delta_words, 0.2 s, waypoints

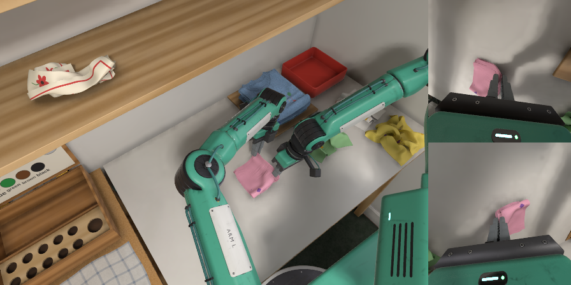R 154 880 493, -35 94 -5, -76 -32 -57, 2. L 91 881 580, -20 95 -25, 76 31 57, 8. Base. Camera 938, -5 81 58, 100 7 0

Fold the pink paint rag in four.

R right 4 down 5 away 2 tipleft 1 close 2 L right 4 down 4 away 3 tipnear 1 open 1 B500500500
